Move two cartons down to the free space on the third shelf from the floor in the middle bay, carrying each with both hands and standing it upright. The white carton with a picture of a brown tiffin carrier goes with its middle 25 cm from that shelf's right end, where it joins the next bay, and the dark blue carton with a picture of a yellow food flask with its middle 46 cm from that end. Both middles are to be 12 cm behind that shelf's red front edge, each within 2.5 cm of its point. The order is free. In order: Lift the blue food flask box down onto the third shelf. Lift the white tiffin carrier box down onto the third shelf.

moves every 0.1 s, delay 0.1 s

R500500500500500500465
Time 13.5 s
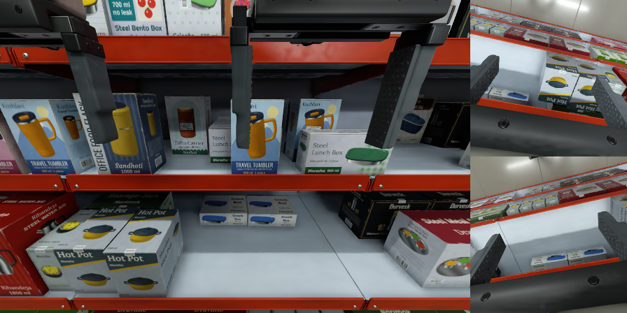C520 R516510283500600500400500500110e580477257 L453510287500600500400500500110e399484248

R499500500499501502500 L502499502501500496500
R497501501496502505500 L505498504502500491500e490511506
R495501501493504509500 L508497507503500484500e484517507
R493501502491506512500 L511495511504500479500e481520505
R491501502489508515500 L514492514506499474500e478525506
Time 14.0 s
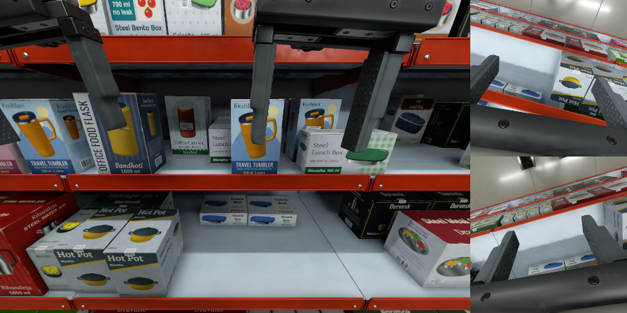C520 R514510283488599491401488507075e583479259 L456509289521598504402521501110e394490250

R488500503487509517500 L517490518507497470500
R486499504485510519500 L519488523507495468500
R484498504484511521500 L520485526508493466500
R484497505484512522500e520518508 L521483528508491465500
R483497506485512522500e519518506 L519482529507489466500
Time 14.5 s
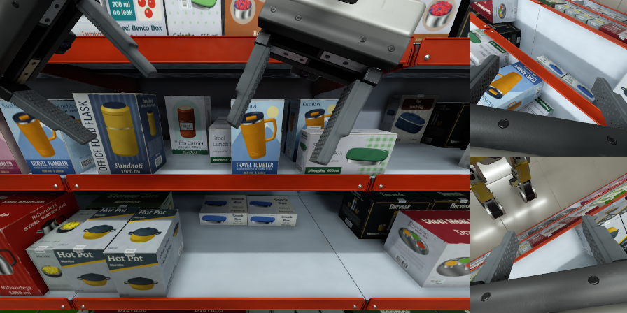C520 R506510285450582472415459532075e592488265 L467502302571567521432573498110e382505251

R483497508485512521500e517519507 L517482528505489467500
R483497509486511519500e515519507 L514482526504490468500
R483497510487511518500e512517507 L510482523503492469500
R482498511488511516500 L506482520501493469500
R483498513489511515500 L503483519499494470500
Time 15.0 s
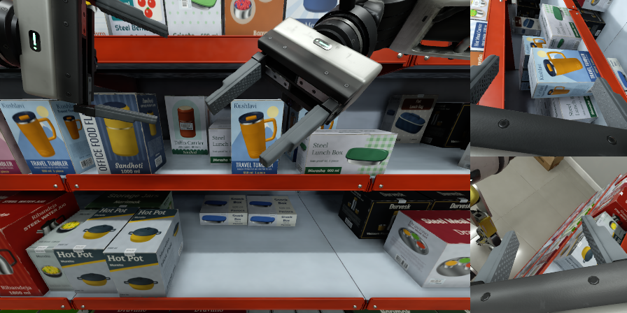C520 R497509290420551469442446560075e599497268 L473492315591516538485599496110e377516250

R483499514490511514500 L500484518498495472500
R482500515490510513500 L497485517497496474500
R481500515490509511500 L494487516495497475500
R480500516491509511500 L491489517493499476500
R479499517491510510500 L491491516492500477500
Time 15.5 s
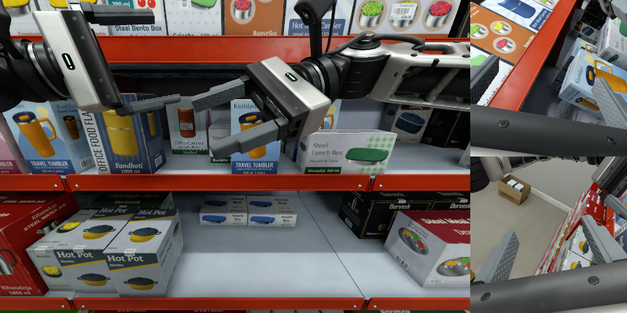C520 R487508298406526478467448579075e600504274 L471484324586476545533594488110e376527255

R479499518491510510500e493507512 L489492516492500478500
R477498518492510510500 L487493515491500478500
R476498518492511509500 L483494514489500477500
R475498518492511508500 L479494512487500477500
R475497517492512508500 L474494510487499476500
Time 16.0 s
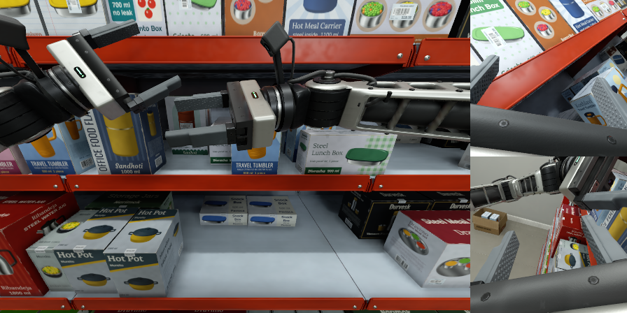C520 R474507308400507495492458590075e595509282 L463481332570452553568568472110e377543261

R474496518492513507500 L470496508486499475500
R474497518492515506500 L467499506484498474500e505534501
R473497518493516506500 L463501504483497473500e505530498
R474497517493517505500 L462505503481495473500e502522494
R475497517492518503500 L460508503480493474500e499512491
